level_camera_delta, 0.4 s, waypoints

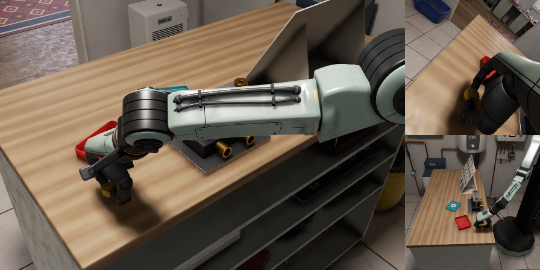R -156 587 571, 1 100 0, -61 1 79, 11, tips 24 34 129, 26 75 132, 8 54 76, -13 51 67. Camera 628, 1 62 79, 100 -2 0

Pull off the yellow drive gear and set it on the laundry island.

R479532481500497502489t500517492i502478487m500499501r500499501
